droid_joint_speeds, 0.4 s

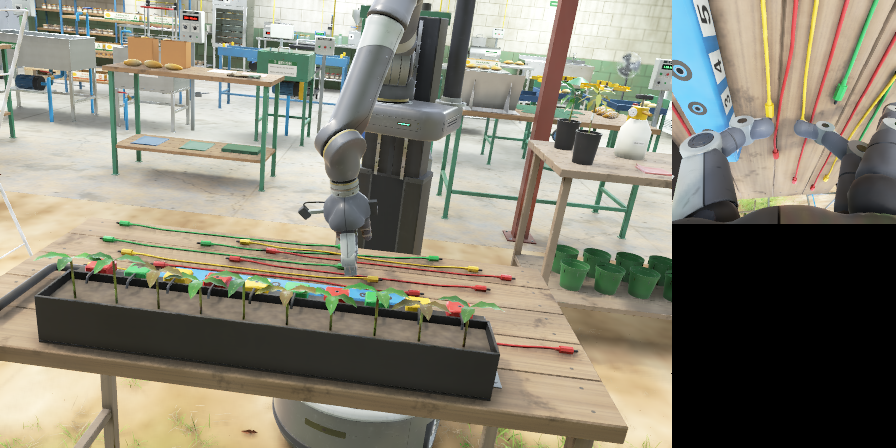R joints -23 54 -16 103 26 44 128, 542 128 55, -15 14 -98, -93 -35 9, 24, tips 0 -25 158, 30 125 157, 0 23 160, -30 125 157. Torso joints 874. Base. Camera 1640 534 572, -87 -36 -34, -41 91 9

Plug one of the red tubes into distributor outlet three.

[-0.56, -0.01, -0.06, 0.02, -0.02, -0.14, 0.52, 0.84, 0.000, 0.000, 0.000, 0.000, 0.000, 0.000, 0.000, 0.000, 0.000, 0.000, 0.000, 0.000, 0.001, 0.000, 0.000, 0.000]
